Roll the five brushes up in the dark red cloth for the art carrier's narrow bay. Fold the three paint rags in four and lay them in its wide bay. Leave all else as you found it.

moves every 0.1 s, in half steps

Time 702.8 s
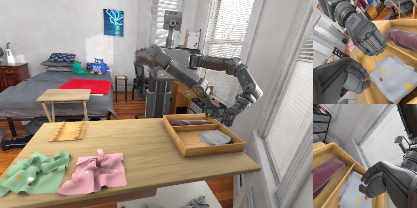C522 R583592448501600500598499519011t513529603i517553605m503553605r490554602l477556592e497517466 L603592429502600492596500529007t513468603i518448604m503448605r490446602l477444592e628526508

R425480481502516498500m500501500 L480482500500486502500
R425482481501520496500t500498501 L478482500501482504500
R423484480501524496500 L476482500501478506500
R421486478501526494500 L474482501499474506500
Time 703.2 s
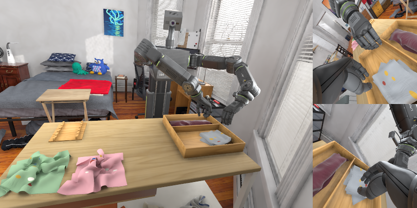C522 R571589445503600500600497509016t513525604i517554605m503554606r490554602l477556592e485511464 L600589429501600492592502538015t512475605i518446605m503447605r490446602l477444592e629523509

R423486478501528494500 L474484501498472509500
R427486479501528492500 L474486503498470509500
R431488478501528492500 L476490502498470509500
R435492480501528492500 L474492503498470509500
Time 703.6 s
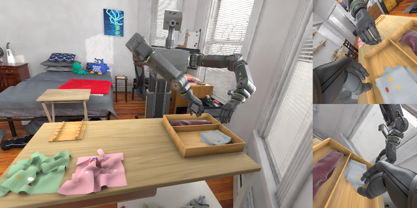C522 R559587441507600499599493493016t513525605i517554605m503554606r490554602l477556592e474505465 L596587429498600491585506553015t512475605i518446605m503447605r490446602l477444592e631520512

R439496481499528494500 L474496501498472509500
R443498480499528494500 L474496501498472509500
R447498477499528492500 L474498501498472509500
R451500477499528492500 L474498503496472509500
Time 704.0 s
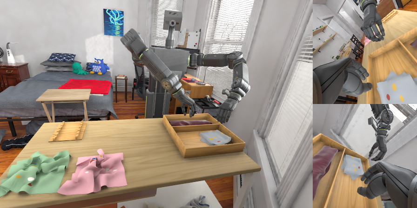C522 R550587437511599498597489477016t513525605i517554605m503554606r490554602l477556592e468501467 L592587428495599490575511566015t512475605i518446605m503447605r490446602l477444592e631516513

R457498477497526493500 L476498502496474509500
R466498482497522494500 L478498502495478507500
R473498485497520494500 L482498501497482507500
R474500482497522494500e482502501 L482500501497480507500
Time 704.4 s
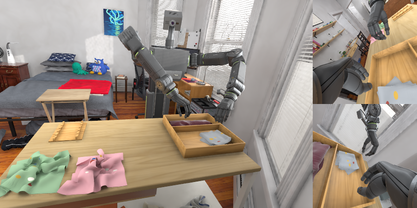C522 R544586433515599495592485464016t513525605i517554605m503554606r490554602l477556592e465498468 L588587428492599487564516575015t512475605i518446605m503447605r490446602l477444592e630513513

R469500477497526493500 L478498502495476507500
R465500474495530493500 L474500503493472507500
R460502473495534493500 L472498503491470508500
R465500476495530493500 L472496501491472508500
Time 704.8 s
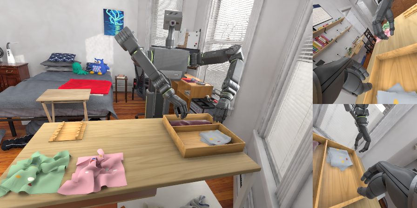C522 R539586429518598490585480451016t513525605i517554605m503554606r490554602l477556592e460500468 L585587428490598482552521583015t512475605i518446605m503447605r490446602l477444592e627507511

R474500478494528491500 L476496502491472508500e473476487
R480500479494526491500 L480498502491474506500e482490489
R484500481492528491500e475532497 L482504503491470504500e488500490
R486502480492530491500e473540495 L480506504490468502500e490506488
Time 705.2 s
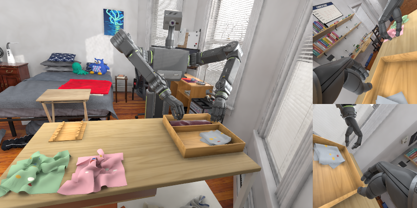C522 R535587425521596484575474439016t513525605i517554605m503554606r490554602l477556592e455503468 L581587428489596475538527589015t512475605i518446605m503447605r490446602l477444592e623503510

R488506480490532490500e470554493 L476508504489464504500e491516485
R488508478488534490500e470564491 L474508503487464505500e495528487
R490512478488534490500e474570493 L474510503484464503500e499540484
R490512479488534490500e480572493 L476512502484464503500e501548484
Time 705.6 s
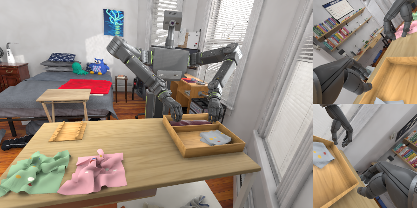C522 R533588420522594474561466428016t513525605i517554605m503554606r490554602l477556592e450512467 L577588427493594467519534592015t512475605i518446605m503447605r490446602l477444592e622506508

R492512481488530492500e485570495 L480512504486466501500e501552484
R493510485488526492500e491564496 L484512503488470500500e501554486
R496508489491520496500e497548496 L486508503490478500500e502546489
R497506493493514495500e503530495 L491506504492484501500e503538493
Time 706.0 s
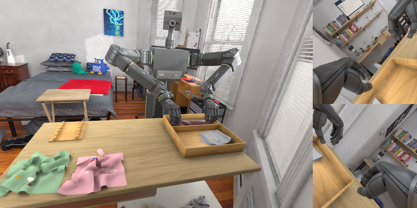C522 R532590417521591466547460422016t513525605i517554605m503554606r490554602l477556592e447522467 L574590427500591460502540591015t512475605i518446605m503447605r490446602l477444592e622514505

R499502496496508499500e506516497 Le501524496
R500502500498504498500
hold
hold
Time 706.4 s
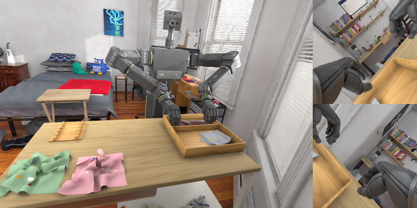C522 R532590416521591463544458421016t513525605i517554605m503554606r490554602l477556592e447525467 L574590427501591458498542591015t512475605i518446605m503447605r490446602l477444592e623517505

hold
hold
hold
R502498502 L502500502
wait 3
L500498502
R501500504 Lt505498500i500495501m500499501
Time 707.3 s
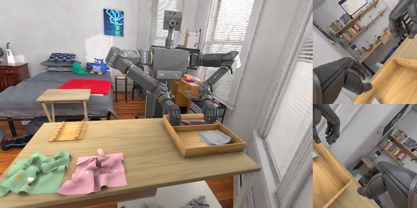C522 R532590416521591463544458421016t513525605i517554605m503554606r490554602l477556592e448525466 L574591427501591458498542591015t512475605i518446605m503447605r490446602l477444592e623517505

Lt526487496i501478501m500485504r499494502l500499500
Lt540472485i503456493m500459502r499481503l497492500
R500498502 Lt537458472i504446480m500438488r497457496l492472495
Lt514453464i503459479m500444478r497447485l490461486
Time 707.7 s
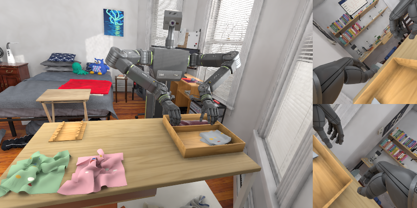C522 R532591416521591463544458421016t513525605i517554605m503554606r490554602l477556592e448525466 L574591427501591458498542591032t553450592i520404600m503406608r488425605l473434592e623517505

Lt495463470i502480486r497455478l492467484
Lt491481484i501492493m501491493r499482489l497483488
Lt494494495i499500500m501501501r500494495
Lt498506505i494520515m500522514r500509507
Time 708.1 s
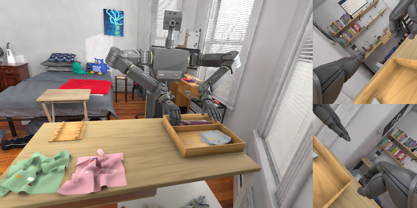C522 R532591416521591463544458421016t513525605i517554605m503554606r490554602l477556592e448525466 L574591427501591458498542591023t550415563i522383585m504376591r486384588l466402576e623517505

Lt494518511i492548523m499564510r502541514l503520510
Lt485530510i494567517m501578484r505574495l510553504
Lt474537500i498553505m502560460r506569463l514562481
Lt476529495i500530498m503526465r503539456l509543466
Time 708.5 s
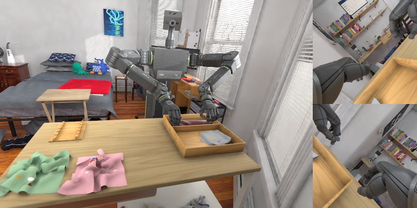C522 R532591416521591463544458421016t513525605i517554605m503554606r490554602l477556592e448525466 L574591427501591458498542591000t535442574i514446608m504457582r490457585l475453580e623517505

Lt484519495i500510498m501506484r501510475l507515473
Lt494508496i500504499m500502494r500501494
Lt498503498i500502500m500500496r500500496l501500495
L500502502t498502499i501504499m500500497
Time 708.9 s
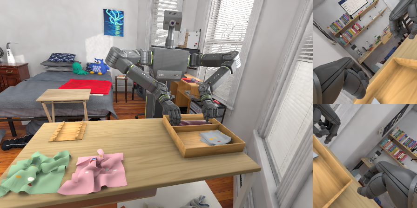C522 R532591416521591463544458421016t513525605i517554605m503554606r490554602l477556592e448525466 L574591427501591458498542591000t520461568i514456606m505464564r491467559l481468553e623517505

L500508502504498497500t498502499e500510498
L499520504506498497500e499522496
L499530506511496496500e501534496
L499540506513496495500e499540494
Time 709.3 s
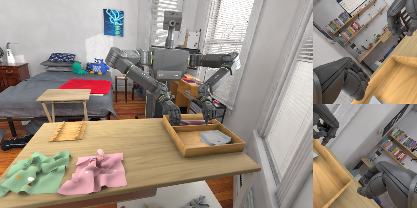C522 R532591416521591463544458421016t513525605i517554605m503554606r490554602l477556592e448525466 L574593428502592460498540592000t518463567i515460605m505463563r492466556l481468551e623520505

L499546506515494495500e497548493
L499550506515494495500e497548494
L497548507515494495500e490542490
L499544508515494495500
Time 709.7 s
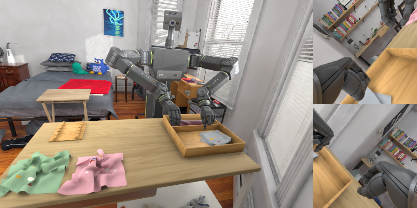C522 R532591416521591463544458421016t513525605i517554605m503554606r490554602l477556592e448525466 L574602429506595469496531595000t518463567i515460605m505463563r492466556l481468551e622527504

L498538509516494497500
L498534509515496495500
L497532507515496495500
L499532506515496495500
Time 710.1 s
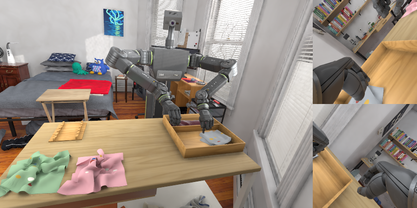C522 R532591416521591463544458421016t513525605i517554605m503554606r490554602l477556592e448525466 L574608430509597478494523597000t518463567i515460605m505463563r492466556l481468551e619530502

L499530506515494495500
L499528506513496495500
L499526504510496498500
L499524504506498499500
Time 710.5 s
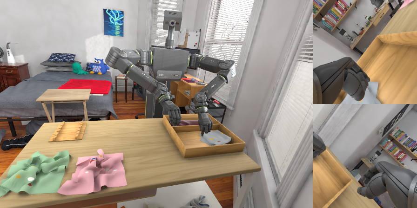C522 R532591416521591463544458421016t513525605i517554605m503554606r490554602l477556592e448525466 L574613431512598486492515599000t518463567i515460605m505463563r492466556l481468551e616531500

L501522504
L501518504
L501514504e503526504
L498510502e500524502
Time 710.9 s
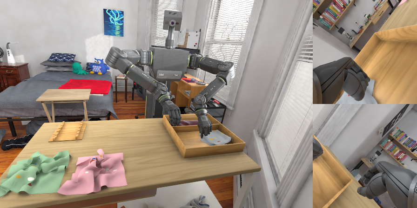C522 R532591416521591463544458421016t513525605i517554605m503554606r490554602l477556592e448525466 L574617431512598487491514599000t518463567i515460605m505463563r492466556l481468551e616534500

L500504502e505518505
Le503508504
hold
hold
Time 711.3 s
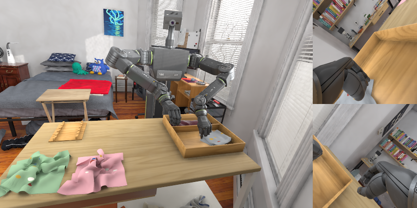C522 R532591416521591463544458421016t513525605i517554605m503554606r490554602l477556592e448525466 L574617431512598487491514599000t518463567i515460605m505463563r492466556l481468551e616536500

hold
L500500502
L501504504
L499506504
hold
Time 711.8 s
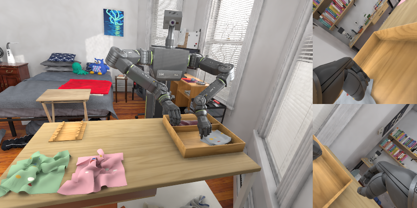C522 R532591416521591463544458421016t513525605i517554605m503554606r490554602l477556592e448525466 L574618431512598487491514599000t518463567i515460605m505463563r492466556l481468551e616536500

L499502504
L500502502
L500504502
L500504502
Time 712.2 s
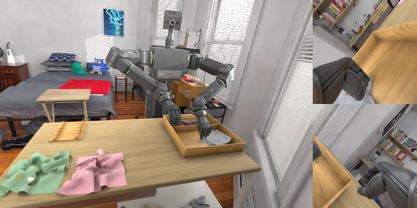C522 R532591416521591463544458421016t513525605i517554605m503554606r490554602l477556592e448525466 L573619431512598487491514599000t518463567i515460605m505463563r492466556l481468551e616537500

hold
L500498502
hold
L503498506
L503500507
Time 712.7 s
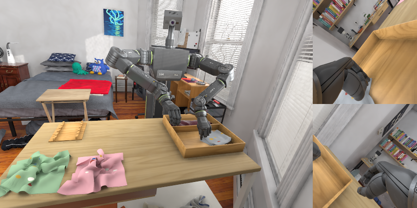C522 R532591416521591463544458421016t513525605i517554605m503554606r490554602l477556592e448525466 L574619431512598487491514599000t518463567i515460605m505463563r492466556l481468551e616537500

L504500511
L507500515
L507500517
L508500519
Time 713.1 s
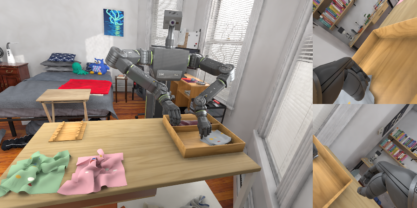C522 R532591416521591463544458421016t513525605i517554605m503554606r490554602l477556592e448525466 L574619433512598487491514599000t518463567i515460605m505463563r492466556l481468551e618537501

L506500519
L506500519
L504500520
L503500518
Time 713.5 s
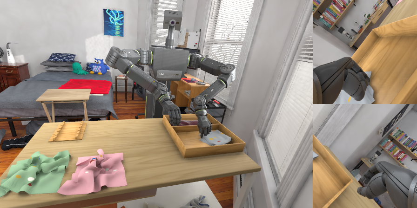C522 R532591416521591463544458421016t513525605i517554605m503554606r490554602l477556592e448525466 L575619436512598487491514599000t518463567i515460605m505463563r492466556l481468551e620537503

L501502518
L501502514
L500502510
hold
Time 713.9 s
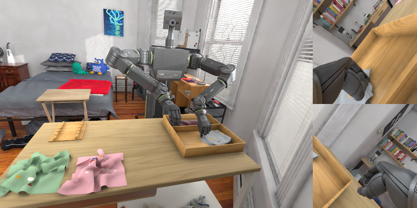C522 R532591416521591463544458421016t513525605i517554605m503554606r490554602l477556592e448525466 L575620438512598487491514599000t518463567i515460605m505463563r492466556l481468551e621538503

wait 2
L500496498
L497492494
L496490489
L495490485
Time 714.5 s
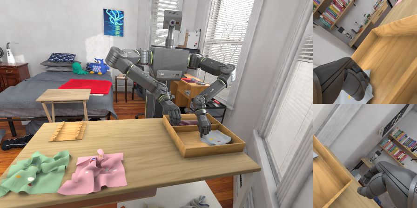C522 R532591416521591463544458421016t513525605i517554605m503554606r490554602l477556592e448525466 L575619437512598487491514599000t518463567i515460605m505463563r492466556l481468551e620538503

L494494481
L494496479
L494498481
L495498483
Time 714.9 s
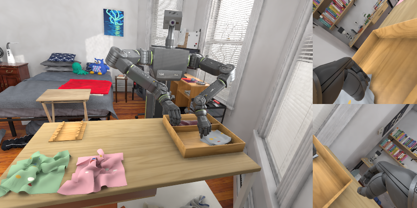C522 R532591416521591463544458421016t513525605i517554605m503554606r490554602l477556592e448525466 L574619434512598487491514599000t518463567i515460605m505463563r492466556l481468551e618538502

L496500489
L499504492
L500506498
L500506500
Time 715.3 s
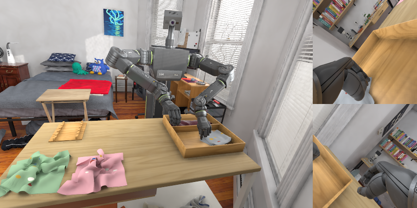C522 R532591416521591463544458421016t513525605i517554605m503554606r490554602l477556592e448525466 L574619432512598487491514599000t518463567i515460605m505463563r492466556l481468551e617538501

hold
L498502502
hold
hold
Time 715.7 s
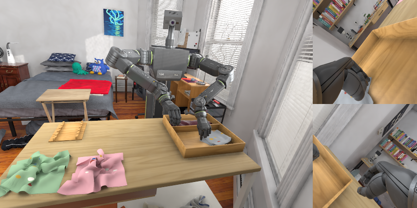C522 R532591416521591463544458421016t513525605i517554605m503554606r490554602l477556592e448525466 L574620432512598487491514599000t518463567i515460605m505463563r492466556l481468551e617539501

hold
hold
L500500502
L500502502
L500504502
hold
L500502502i499500500
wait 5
Li500499500
hold
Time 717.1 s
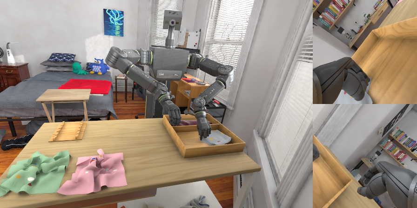C522 R532591416521591463544458421016t513525605i517554605m503554606r490554602l477556592e448525466 L573620432512598487491514599000t518463567i515460604m505463563r492466556l481468551e617539501

hold
L501500504
L503502506i499499500
L504502509
L504502511
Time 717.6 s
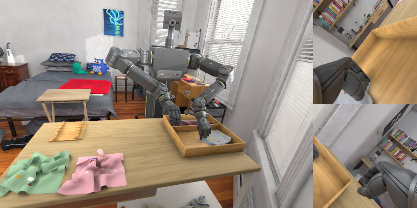C522 R532591416521591463544458421016t513525605i517554605m503554606r490554602l477556592e448525466 L574620432512598487491514599000t518463567i515462604m505463563r492466556l481468551e617539501

L505502513
L507502515
L507502515
L507502517i499498501
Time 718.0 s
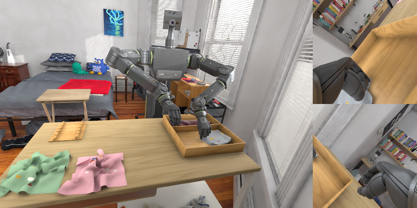C522 R532591416521591463544458421016t513525605i517554605m503554606r490554602l477556592e448525466 L574620434512598487491514599000t518463567i515462604m505463563r492466556l481468551e618539502

L507502517
L507502515i499496501
L505502513
L504502511
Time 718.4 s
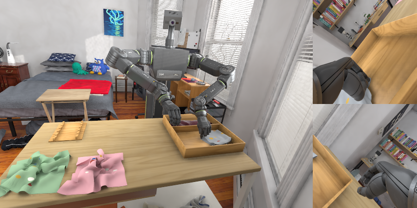C522 R532591416521591463544458421016t513525605i517554605m503554606r490554602l477556592e448525466 L575620436512598487491514599000t518463567i514460605m505463563r492466556l481468551e620539503

L504502509
hold
hold
hold
Li499497501
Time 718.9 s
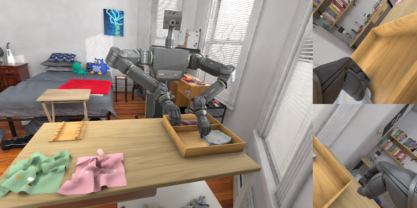C522 R532591416521591463544458421016t513525605i517554605m503554606r490554602l477556592e448525466 L575620437512598487491514599000t518463567i514460605m505463563r492466556l481468551e621539503

L503502506
L503502507
L506502511
L508502513i500499500
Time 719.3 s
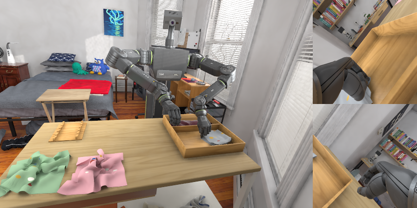C522 R532591416521591463544458421016t513525605i517554605m503554606r490554602l477556592e448525466 L576620438512598487491514599000t518463567i514457606m505463563r492466556l481468551e621539504

L511502514i500500499
L511502514i500501499
L511502514
L508502513i499499501
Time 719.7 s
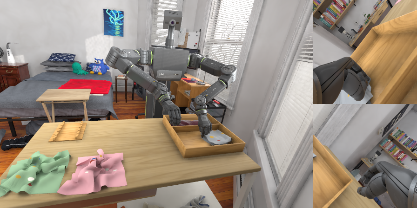C522 R532591416521591463544458421016t513525605i517554605m503554606r490554602l477556592e448525466 L577620440512598487491514599000t518463567i514457605m505463563r492466556l481468551e623539505

L506502511
L506502509i500502500
Li501505498
Li501506498
